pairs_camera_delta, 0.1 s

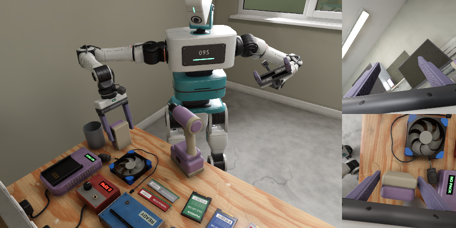R -213 77 1026, 20 89 40, -67 42 -61, 97. L 369 -170 885, -46 -8 -88, -84 37 41, 100. Camera 693, -4 -84 -54

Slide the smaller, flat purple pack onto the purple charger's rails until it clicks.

R: position x=+0 y=+1 z=+1 rotation rx=+6.5 ry=-4.1 rz=+5.8 | L: position x=+0 y=+0 z=+0 rotation rx=+0.0 ry=-0.1 rz=+0.0
